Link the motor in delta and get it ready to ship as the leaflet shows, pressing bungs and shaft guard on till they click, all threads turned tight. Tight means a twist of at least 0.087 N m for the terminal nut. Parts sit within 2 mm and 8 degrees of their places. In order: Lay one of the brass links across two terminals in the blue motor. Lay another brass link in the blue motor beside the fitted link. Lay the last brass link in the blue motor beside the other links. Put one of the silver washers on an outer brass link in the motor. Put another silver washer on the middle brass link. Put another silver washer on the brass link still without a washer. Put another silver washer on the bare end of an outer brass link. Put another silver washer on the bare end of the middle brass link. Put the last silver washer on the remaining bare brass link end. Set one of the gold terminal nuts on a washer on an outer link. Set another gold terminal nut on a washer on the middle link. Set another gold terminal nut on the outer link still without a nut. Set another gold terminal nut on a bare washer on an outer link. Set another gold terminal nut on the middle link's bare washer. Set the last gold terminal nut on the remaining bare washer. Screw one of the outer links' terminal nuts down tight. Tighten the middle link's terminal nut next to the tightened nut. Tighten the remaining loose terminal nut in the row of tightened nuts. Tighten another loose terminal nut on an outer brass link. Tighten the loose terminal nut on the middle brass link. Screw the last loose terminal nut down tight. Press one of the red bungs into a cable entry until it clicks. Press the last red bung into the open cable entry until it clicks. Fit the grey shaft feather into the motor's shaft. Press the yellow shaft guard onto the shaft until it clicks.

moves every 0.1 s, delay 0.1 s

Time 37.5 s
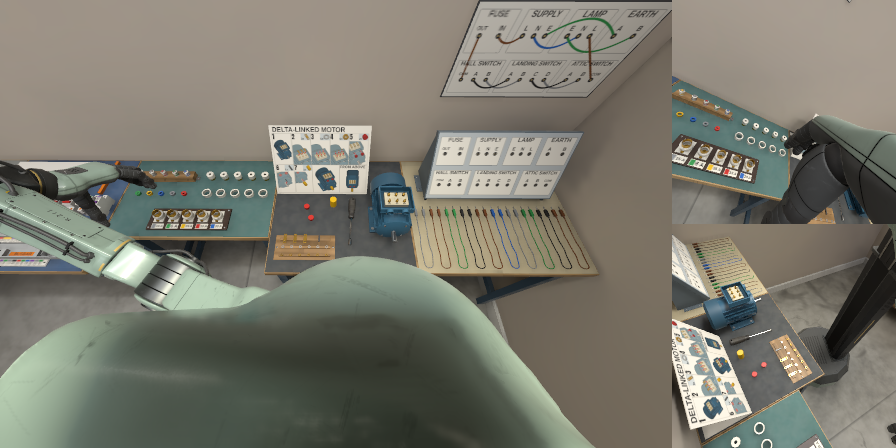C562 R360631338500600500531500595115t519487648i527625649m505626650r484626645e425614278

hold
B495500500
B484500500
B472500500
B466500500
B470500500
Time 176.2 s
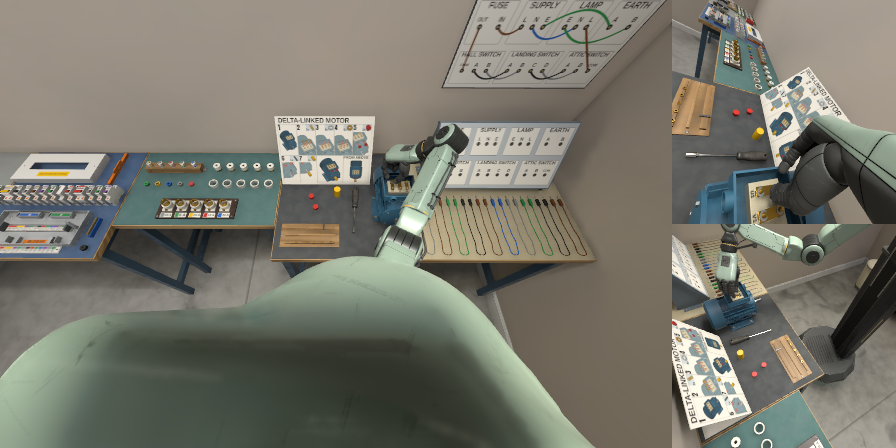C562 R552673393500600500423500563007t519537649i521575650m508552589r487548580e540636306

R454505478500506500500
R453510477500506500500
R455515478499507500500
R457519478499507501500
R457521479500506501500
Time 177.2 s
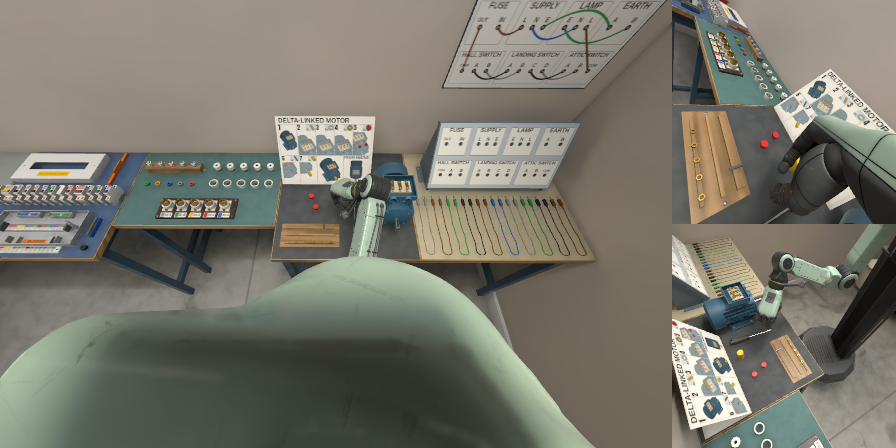C562 R504690370500600500441500581007t519537649i521575650m508552590r487548580e511660271

R459525480500506500500
R459525480500506500500
R458525479500505501500
R459525480501505501500
R459525480501506500500
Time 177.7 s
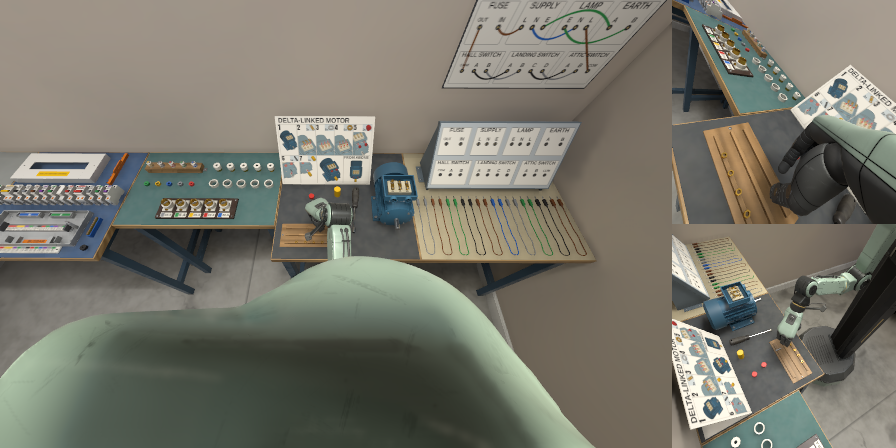C562 R481704358500600500450501587007t519537649i521575650m508552590r487548580e505664252

R460525480500506500500
R463523482500505501500
R471521487500504501500
R484518494
R494513499500501501500
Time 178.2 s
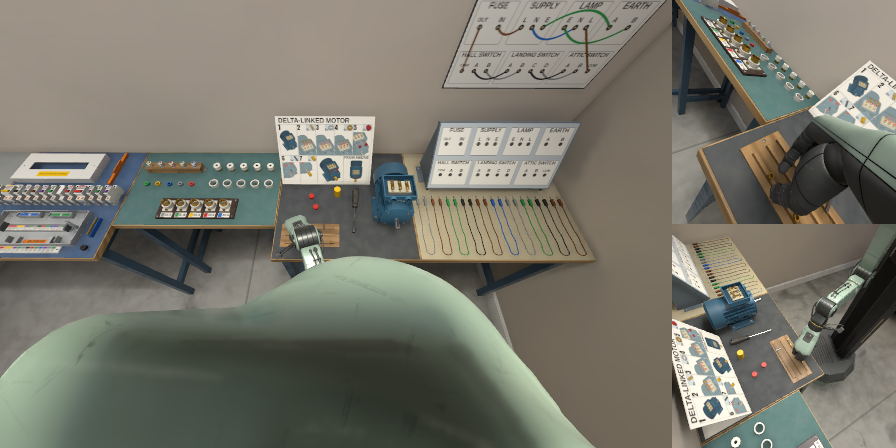C562 R462717350501600500459501591007t519537649i521575650m508552590r487548580e506664243

hold
hold
hold
R500500500
R499502502
R498506504500499500500
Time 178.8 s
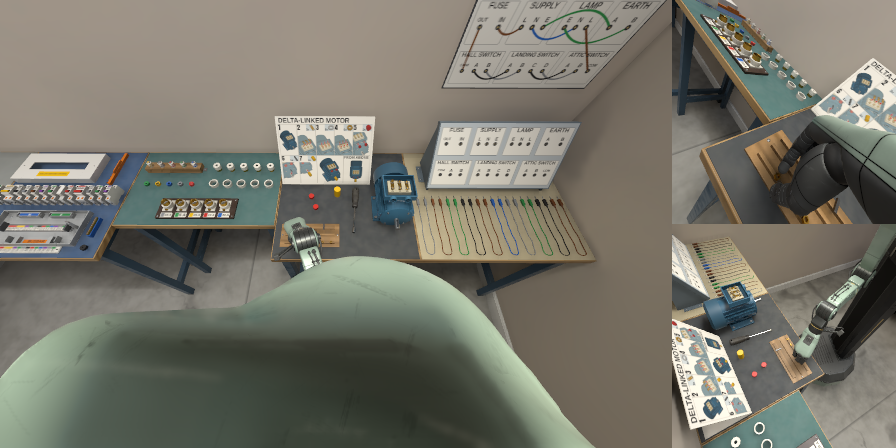C562 R462719350500600500459500591007t519537649i521575650m508552590r487548580e506664243

R497508505
R498507504
R499505502
hold
hold
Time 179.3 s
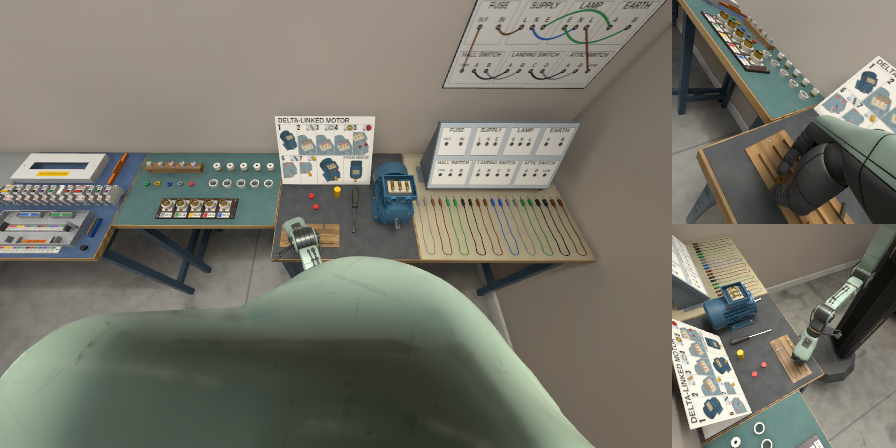C562 R460723352500600500458500591007t519537649i521574650m508552590r487548580e506664245

hold
hold
Rt500504500i500497500
Rt500506500i500495500
Rt500506500
Rt500505500i501494500
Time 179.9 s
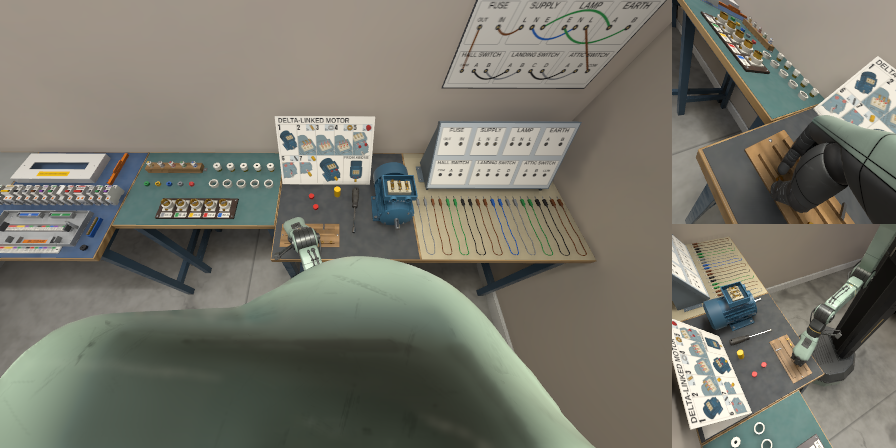C562 R460722352500600500458500591002t519541649i521572651m508552590r487548580e506664245

Rt500500499i501494500
Ri501493500
Rt500504499i500496499
Rt501508498i501494497m500500498r500500499
Rt501512497i501491496m500499496r500500496
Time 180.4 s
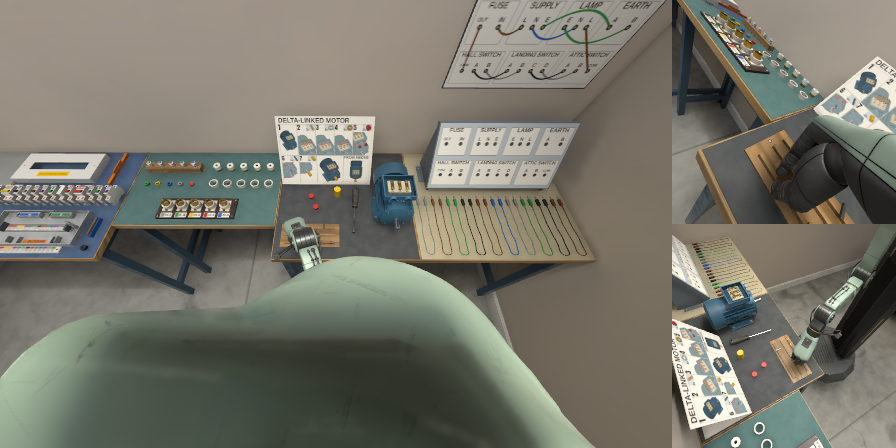C562 R460722352500600500459500591000t519542649i521568651m508552590r487548580e506664245

Rt501513497i502489496
Rt501512497m500500496r500500496
Rm500500496r500500497
Rm500500496r500500497
Rm500500496r500501497
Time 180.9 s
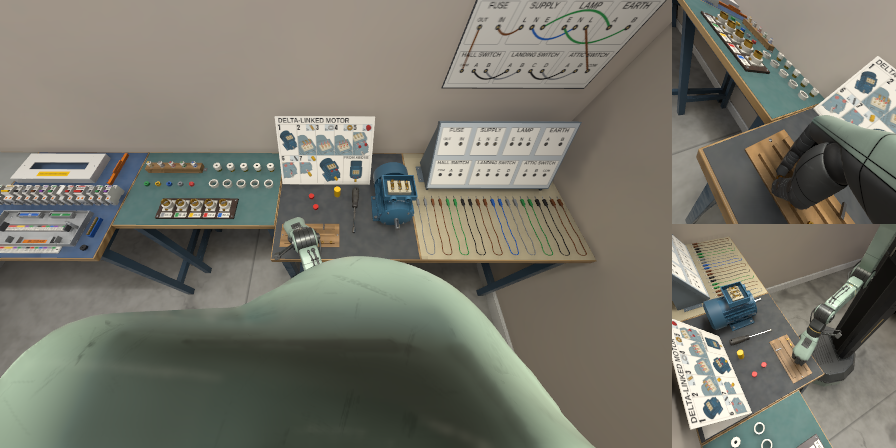C562 R460722352500600500459500591000t519544649i522568650m508552583r487548574e506664245

hold
R500498500m500500496r500501497
R500491500
R504484502500499500500t502510497m500501497r500501497
R511479505500498500500
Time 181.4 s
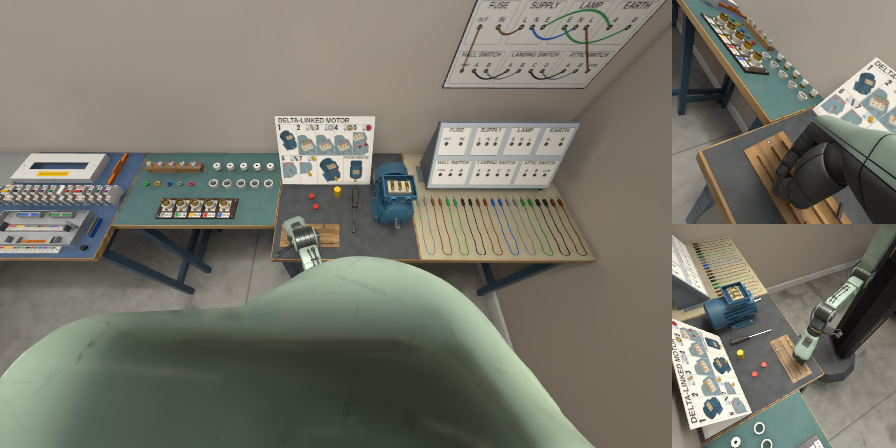C562 R461720351500600500458500591000t519544649i522568651m508552578r487550570e506664245

R519476509500498500500
R526477512500497500500m500501498r500501499
R530479513500496500500
R531479514500496500500
R531479513500496499500
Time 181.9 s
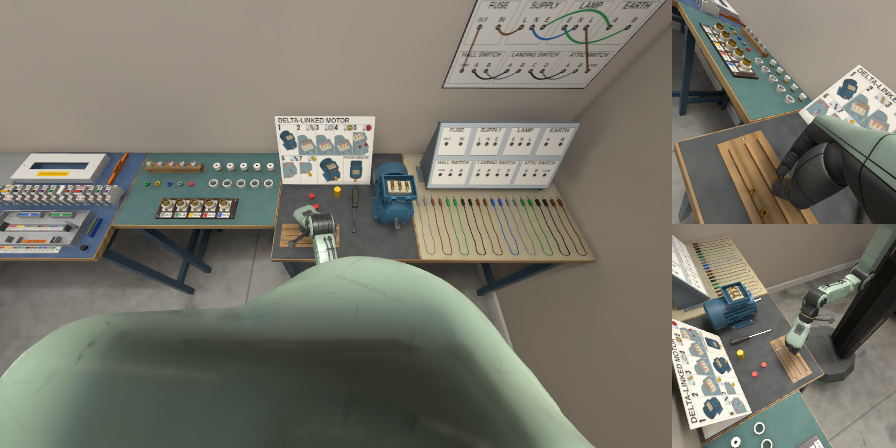C562 R473708357499600500453499588000t519544649i522568651m508554576r487551568e505664248

R531479513500496499500
R530479513500496500500
R530479514500496500500
R531479514499496499500
R531479514499496499500
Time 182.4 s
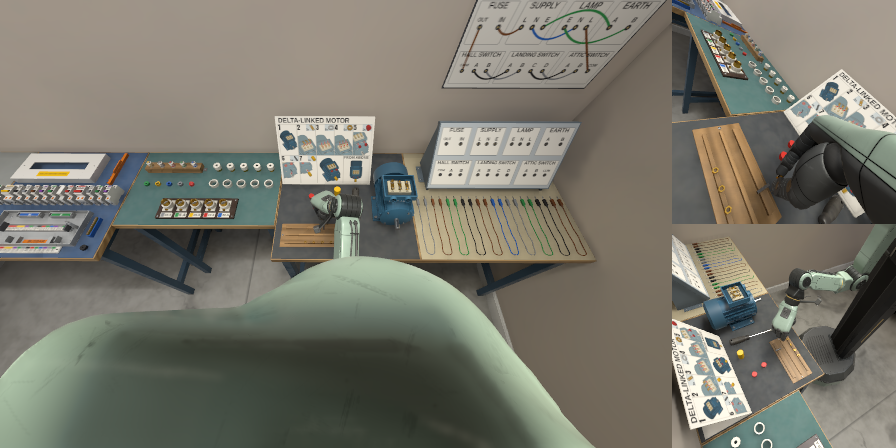C562 R491696364499600501446499584000t519544649i522568651m508554575r487551568e506663257

R531479513500496500500
R531479513500496500500
R531480513500496499500
R531480514499496499500
R531480514499496500500
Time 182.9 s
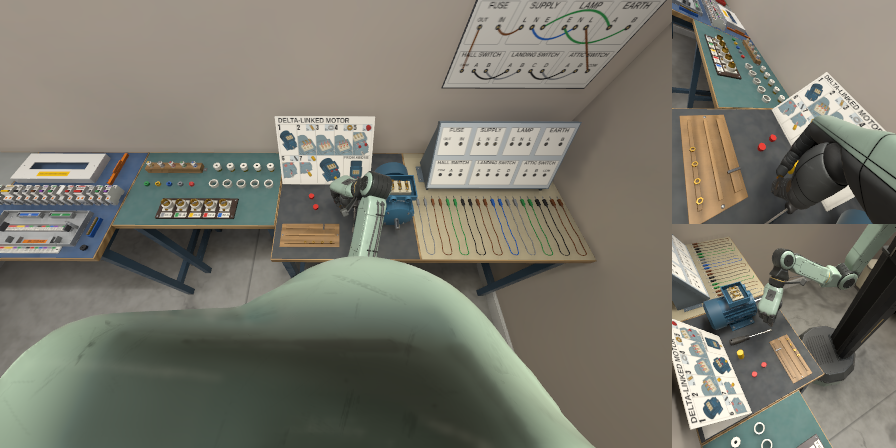C562 R508685372500600501440499580000t519544649i522568651m508554575r487551568e511660271

R532481514500496500500
R532482514500496499500
R532482513500496499500
R532483514500496500500
R533484515500496500500
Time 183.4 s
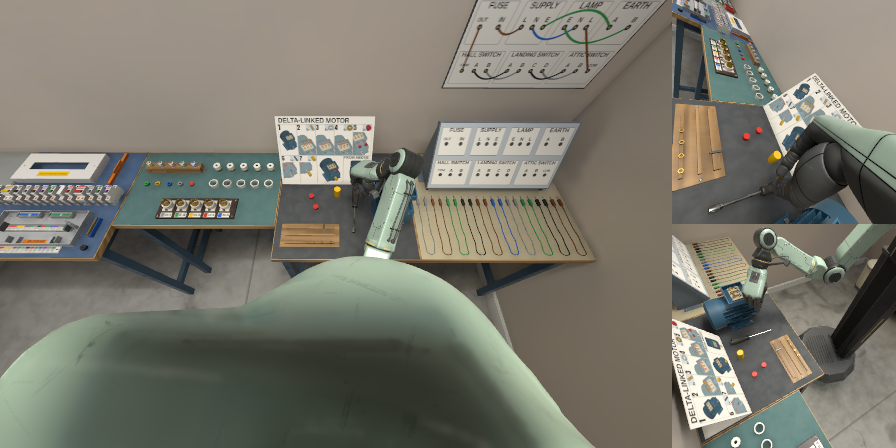C562 R526674379500600501433500575000t519544649i522568651m508554575r487551568e521654286

R534486515500496500500
R535488514500495500500
R535491515500495500500
R535495515500495500500
R536501515500496499500
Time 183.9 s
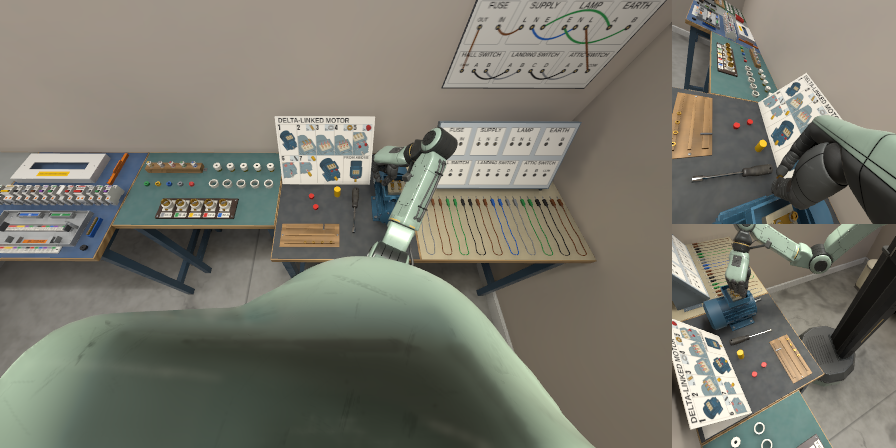C562 R545668388499600500427499568000t519544649i522568651m508554575r487551568e533644299

R535506515500496499500
R532509514500496499500
R527511511501497499500
R518512507501498500500
R508512504
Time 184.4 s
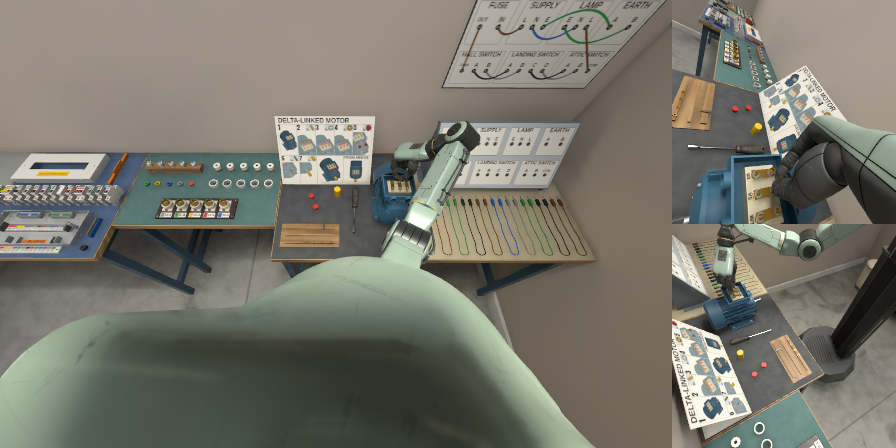C562 R562672395499600500422500563000t519544649i522568651m508554575r487551568e544632308

R502509501
R499504500
R499501500500500499500
hold
hold
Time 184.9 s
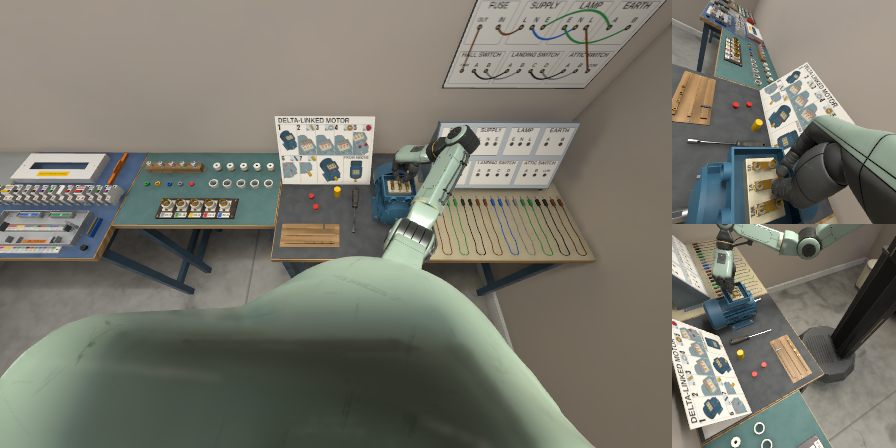C562 R563676395500600500422500562000t519544649i522568651m508554575r487551568e545631308

R500501499
R500503499
hold
R501501500
R500501500
hold
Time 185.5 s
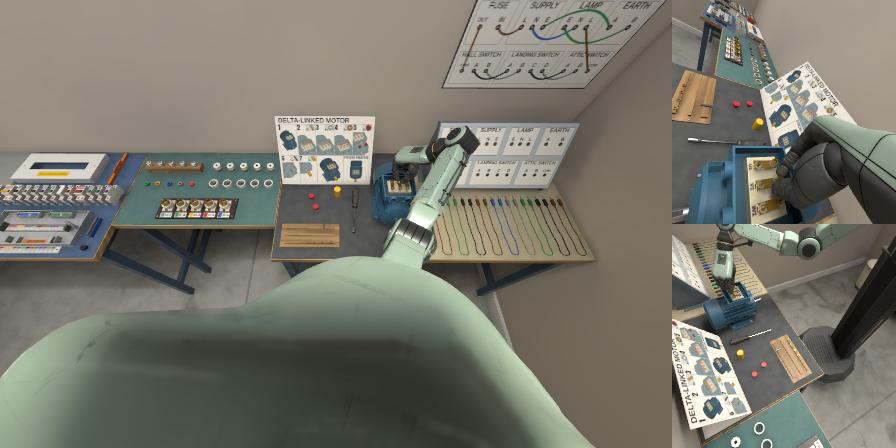C562 R563676395500600500422500562000t519544649i522568651m508554575r487551568e545631308

hold
R500500499
R500501499
Rt503510497
R501501500
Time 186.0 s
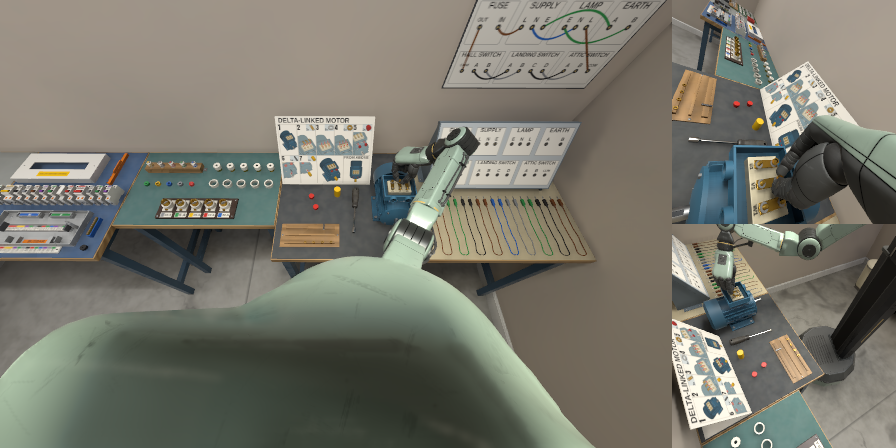C562 R563677395500600500422500562000t519544649i522568651m508554575r487551568e545632308

hold
R500501500
R500502500
R500502500
hold
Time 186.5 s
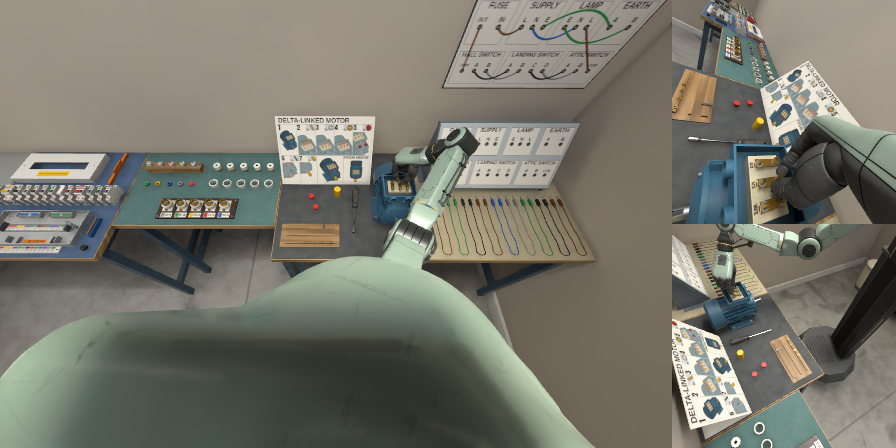C562 R563678395500600500422500562000t521544649i522568651m508554575r487551568e545631308

hold
Rt501505498i501494498
Rt499500500i500499500
Rt500499500i500501500
hold
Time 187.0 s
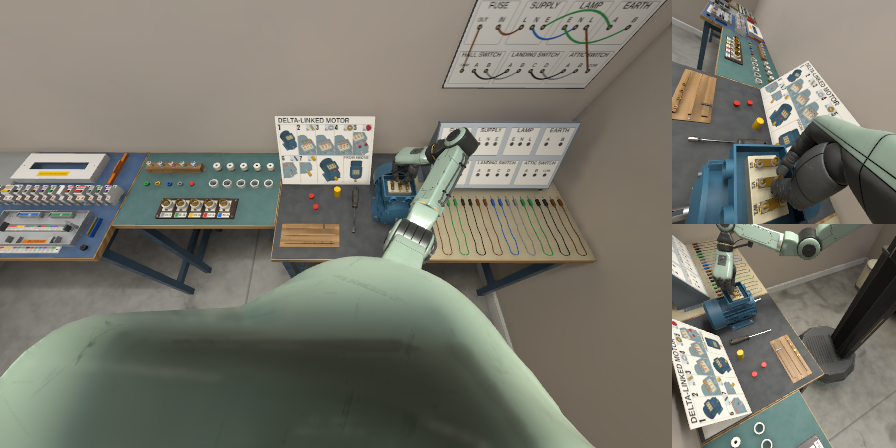C562 R563678395500600500422500562000t520543649i522569651m508554575r487551568e545631308

Rt500499500i500501500
Ri500501500
Rt500495500i499505500m500500501r500500501
Rt500496500i499505499m500500502r500498506
Ri499503499m500499508r500499506
Rt499500500m500499505r500499507
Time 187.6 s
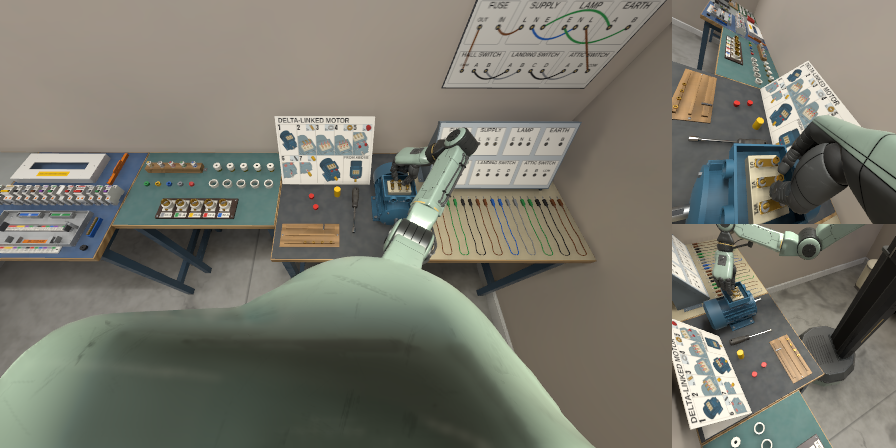C562 R563678395500600500422500562006t520539649i521574650m508554577r487550571e545631308

Rt499500500i500499500m500499509r500499506
Rr500499505
Rm499500506r500499503
hold
Rm500500502r500500501
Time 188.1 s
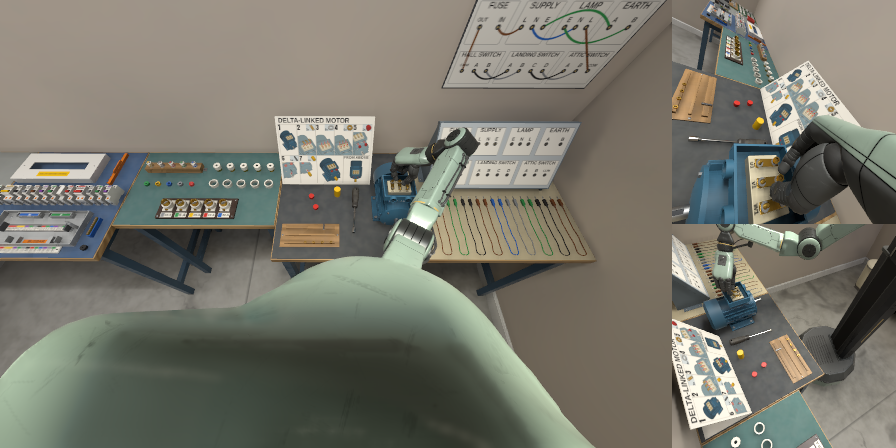C562 R563678395500600500422500562005t520539649i521574650m508552588r487549579e545631308

R499495500t500498500i500501500
R498487499
R490483495500501500500t500499500
R478484488500503500500
R468487484500505500500
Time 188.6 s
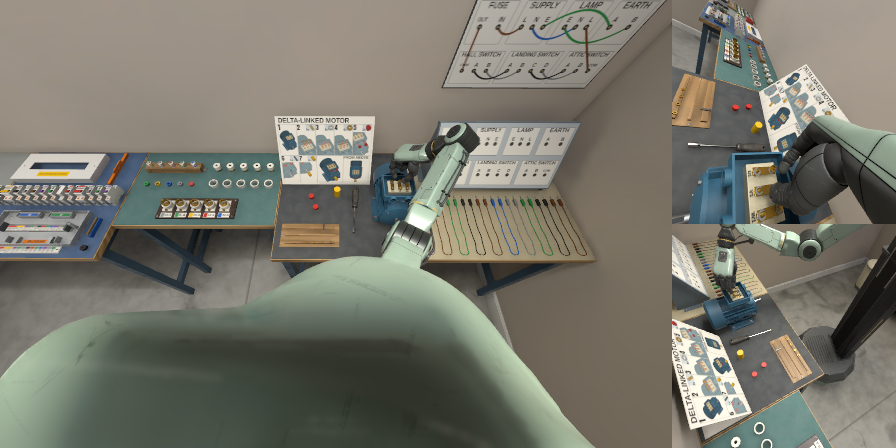C562 R560672393500600500423500563007t520537649i521575650m508552589r487549580e544633307

R459492480500506500500
R454498477500506500500
R453508477499506501500
R454516477499506501500
R456521478500507501500
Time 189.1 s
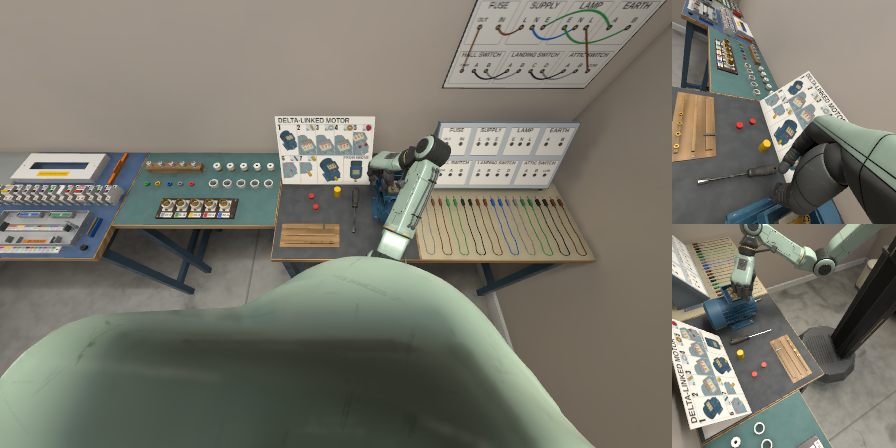C562 R537672382500600500430500572007t520538649i521575650m508552589r487549580e530648294

R457523478500507501500
R458525479500506500500
R459526480500505500500
R459528480500506501500
R460528480500506501500
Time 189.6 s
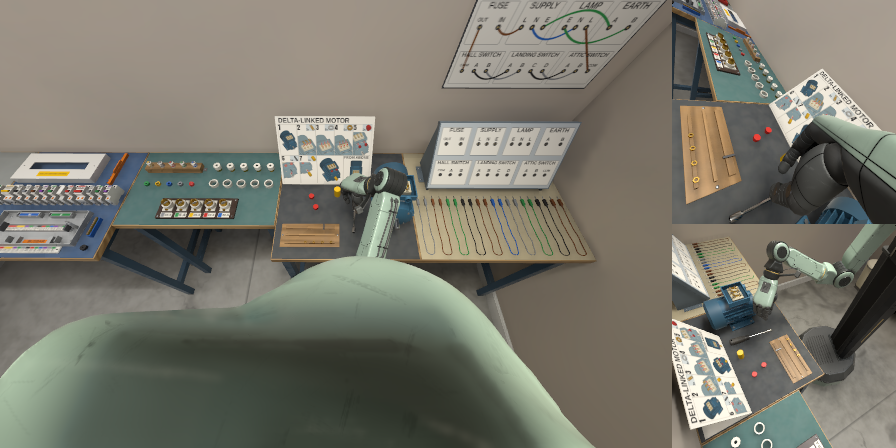C562 R514685370501600500440500580007t520538649i521575650m508552589r487549580e515659275

R460529479500506500500
R460529479500506500500
R461529479500505501500
R461529480500505501500
R461529481500506500500
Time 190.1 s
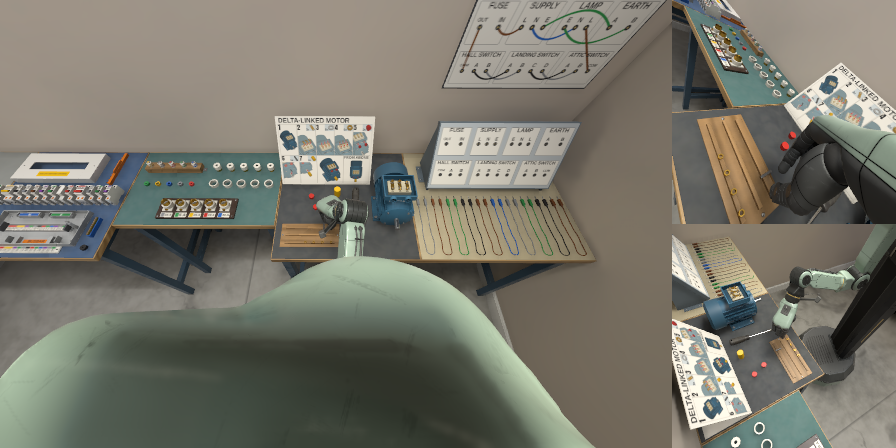C562 R492701359500600500449500586007t520538649i521575650m508552589r487549580e506664254

R461529481501506500500
R463528481501505501500
R468525483500505501500
R479520491
R490517498
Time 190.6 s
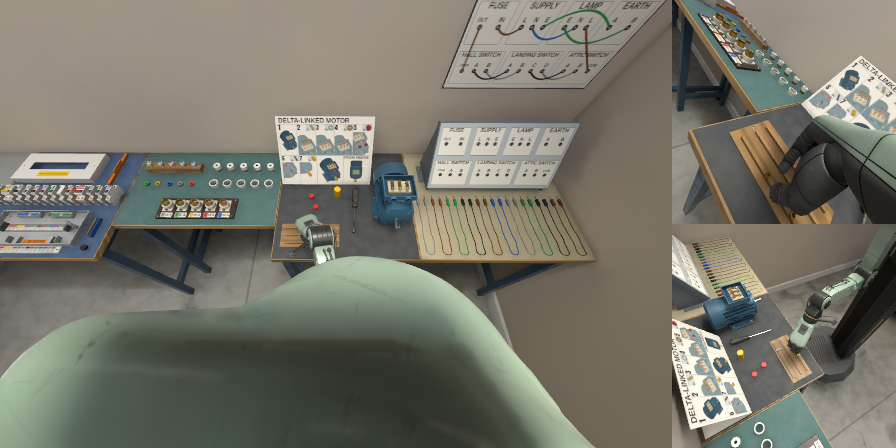C562 R472716349501600500458501591007t520538649i521575650m508552589r487549580e506664241

R497509501
hold
R500500500
R500500500
R500500501500501500500
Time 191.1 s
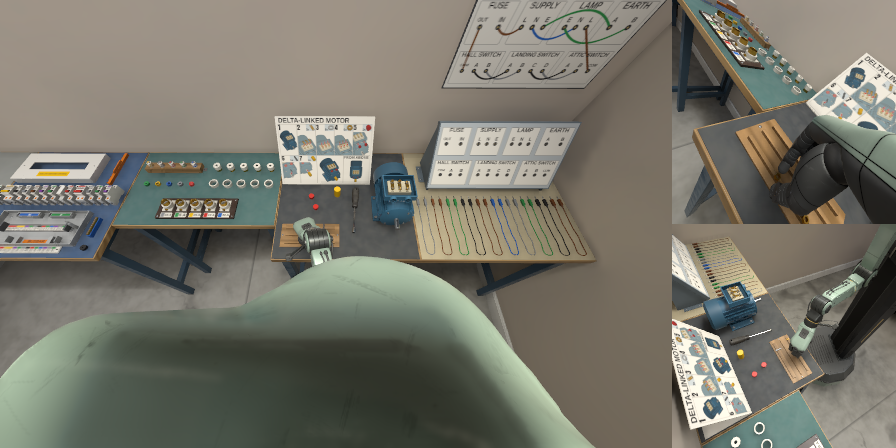C562 R471719349500600500458500591007t520538649i521575650m508552589r487549580e507664240

R499504504
R498508506
R498508504
R499506502
hold
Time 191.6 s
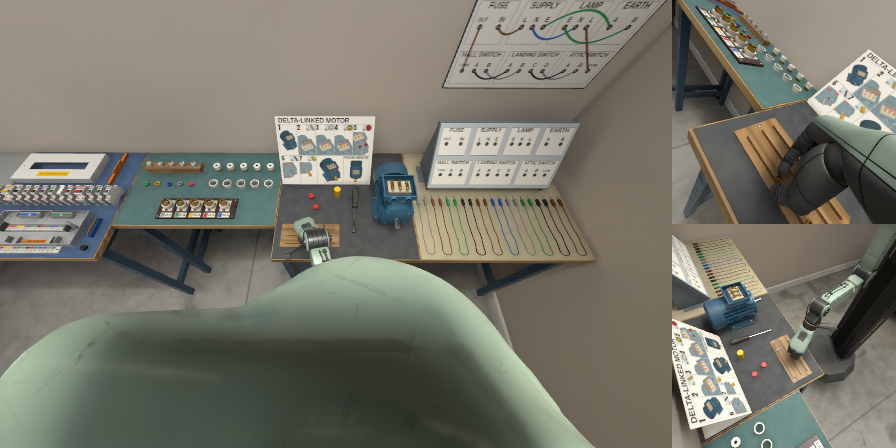C562 R470722351500600500459500591007t520538649i521575650m508552589r487549580e506664242

R500501500
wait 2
Rt500504500i500498500
Rt500506500i500496500
hold
Rt500505500i501495500
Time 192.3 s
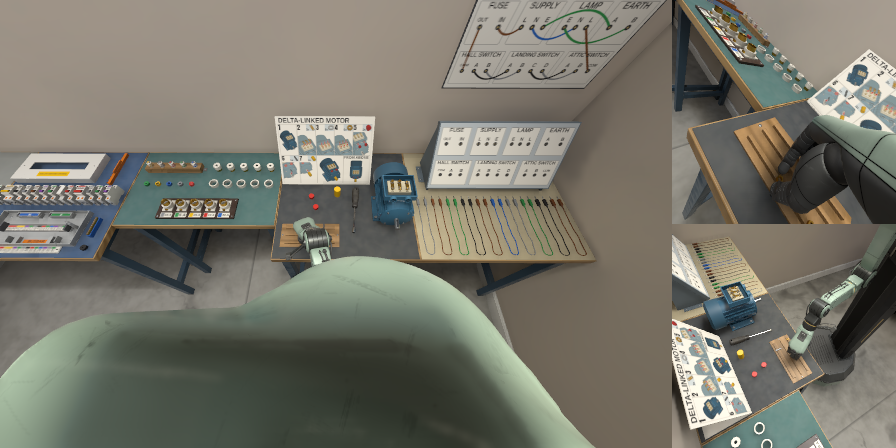C562 R470723351500600500459500591003t520541649i521573650m508552589r487549580e506664242

Rt500500499i501495500
Ri501495500
Rt500503499i500498499
Rt500508499i500495498m500500499r500500499
Rt501511498i501492497m500500496r500500496
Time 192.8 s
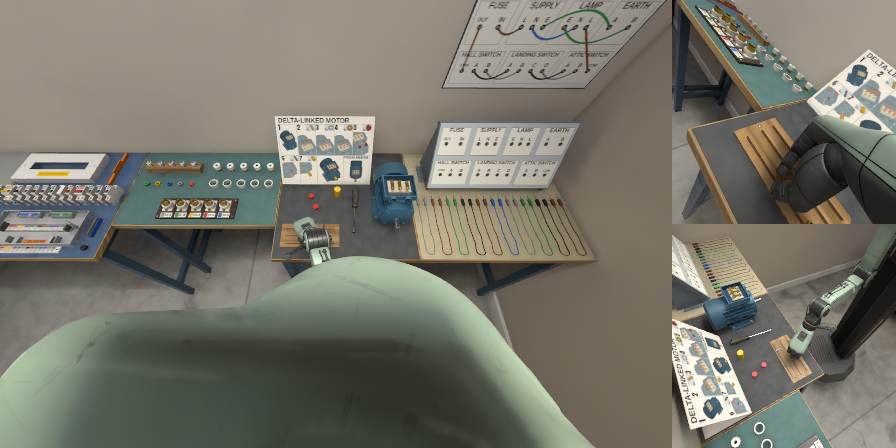C562 R470722352500600500459500591000t520542648i522569651m508552589r487549580e506664242

Rt501512497i502490497
Rm500500496r500500496
Rm500500496r500500497
Rm500500496r500500497
Rm500500496r500501497
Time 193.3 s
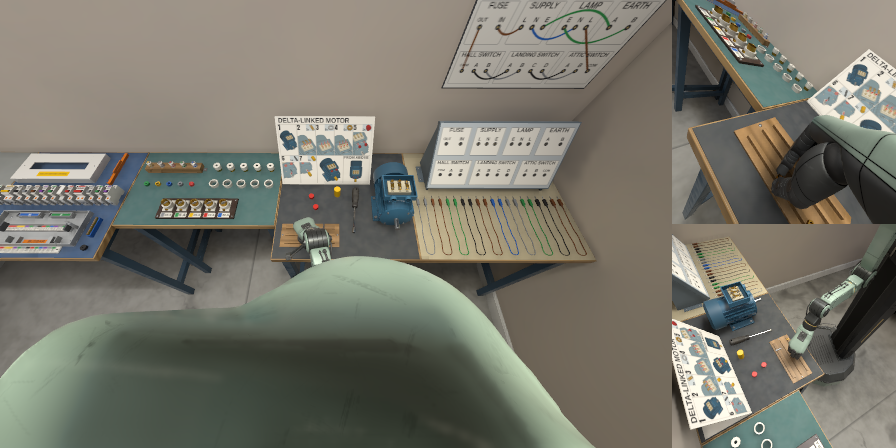C562 R470723351500600500459500591000t520545649i522569650m508552584r487549574e506664242

hold
R500497500m500500496r500501497
R500491500
R504483502m500501497r500501497
R511478505500499500500
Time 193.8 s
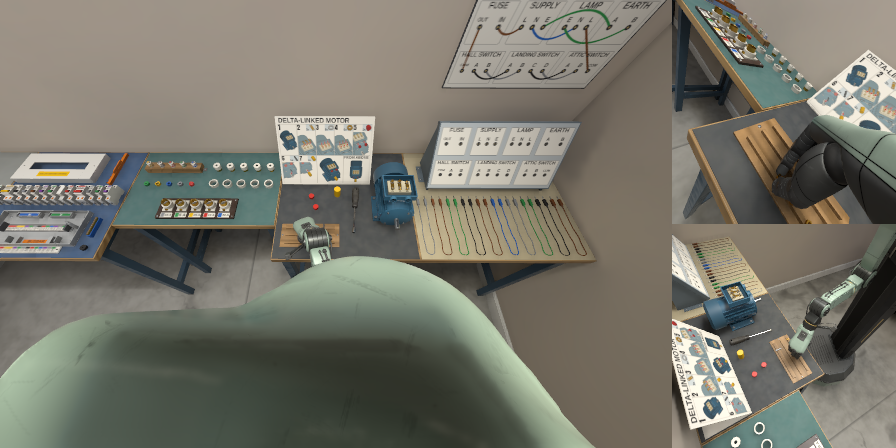C562 R470721351500600500459500591000t519545649i522569650m508552578r487550570e506664242

R519476509500497500500
R526477512500496500500t502510497m500501499r500501499
R530479514500496500500
R530480513500496500500
R530479513500496500500
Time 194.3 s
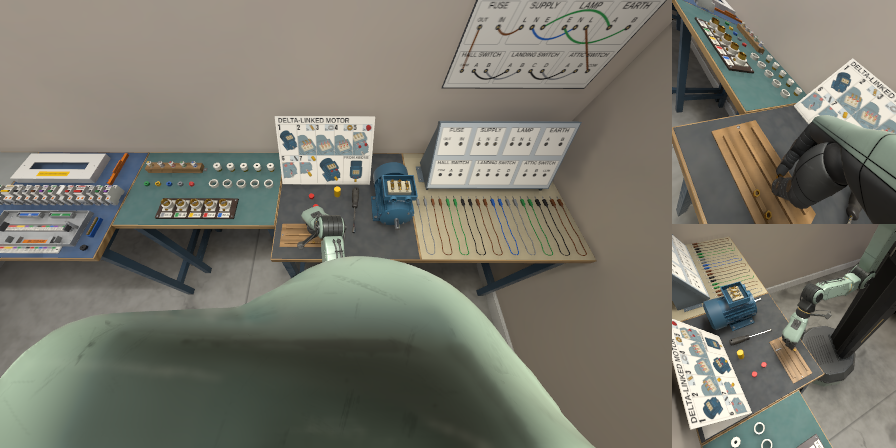C562 R481709356500600501455499589000t519545649i522569650m508554576r487552568e505664246

R530479513500496499500
R530479514499496499500
R530479514499496500500
R530479514500496500500
R530479513500496499500
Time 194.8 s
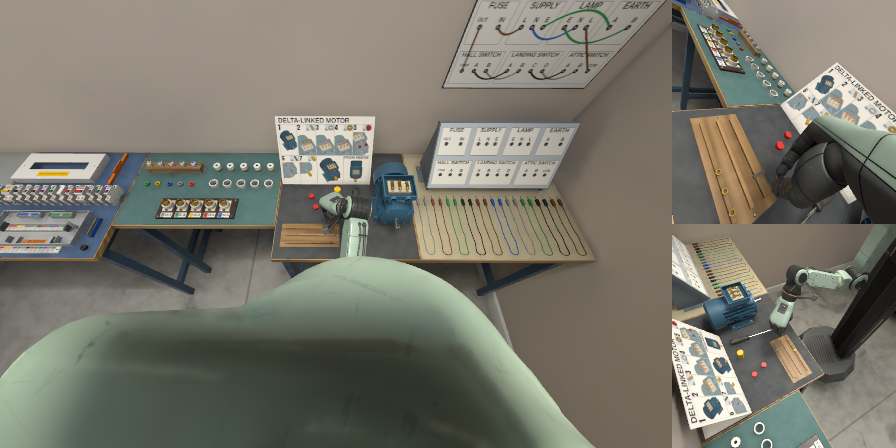C562 R498697364499600500448499585000t519545649i522569650m508554576r487552568e507663258

R530479513499496499500
R530479513499496500500
R531480514500496500500
R531480514500495499500
R531480514500495499500
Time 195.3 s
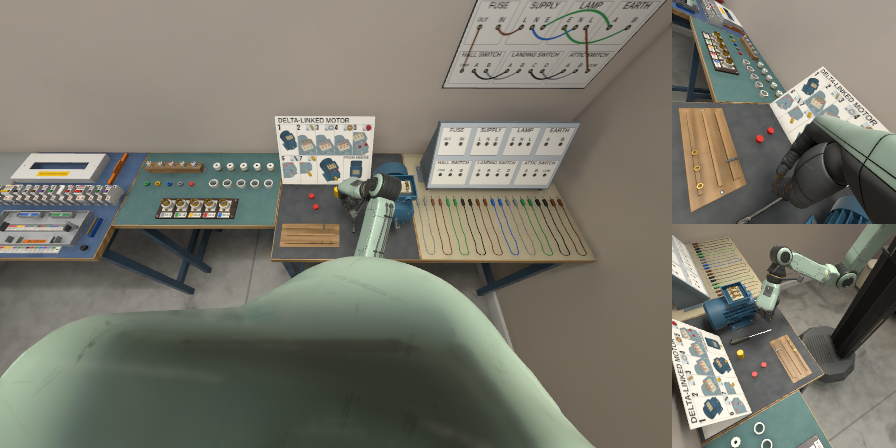C562 R515685371500600500441499581000t519545649i522569650m508554576r487552568e514660273

R531481514500496500500
R531482513500496500500
R532482514500496500500
R532483515500496500500
R532484514499496499500
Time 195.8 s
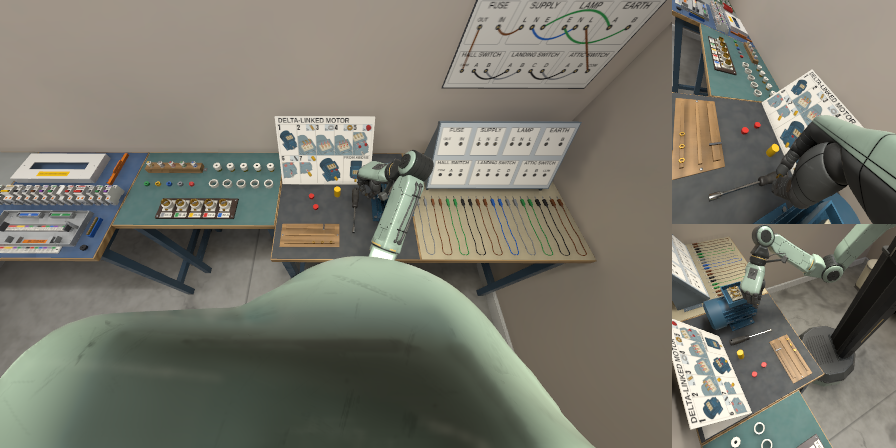C562 R532675379500600501434499575000t519545649i522569650m508554576r487552568e524653287

R533486514500496499500
R534488515500495500500t503510497
R535491515500495500500
R535496516500495500500
R534502516500495500500
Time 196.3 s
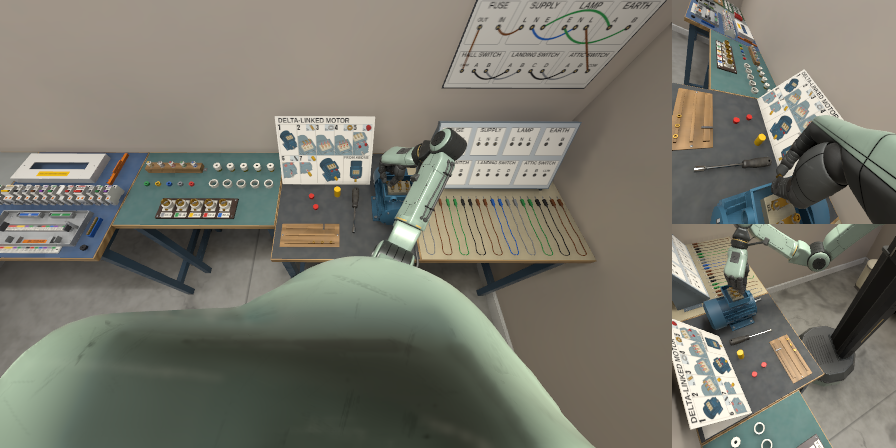C562 R551668387500600500428500569000t521545649i522569650m508554576r487552568e537642300

R534506515501496499500
R531509513501496499500
R526511511501497499500
R517512508501498499500
R507512503
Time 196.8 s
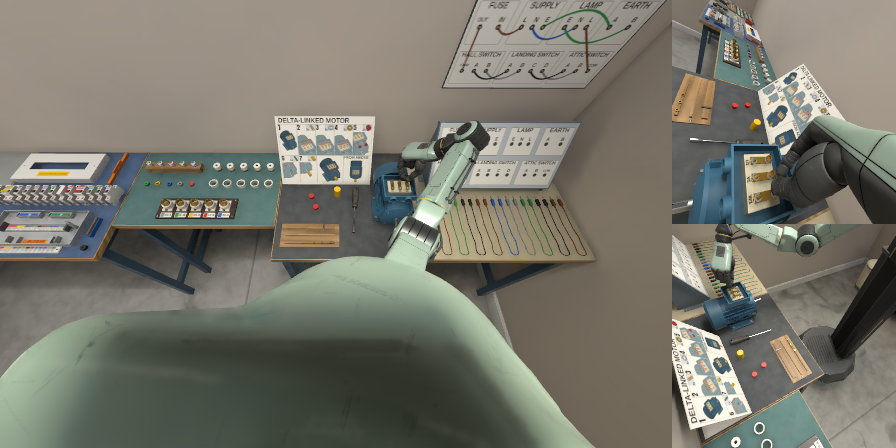C562 R568672395499600500422500563000t521545649i522569650m508554576r487552568e548628309

R501509500
hold
R499501500500500500500
hold
hold
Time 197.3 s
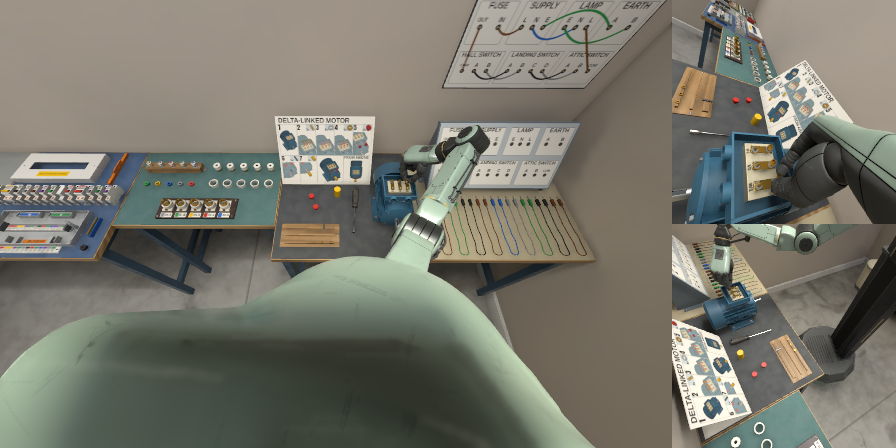C562 R570676395500600500421500562000t521545649i522569650m508554576r487552568e550627310

R501501500
R501502499
R501502499
hold
R500501500
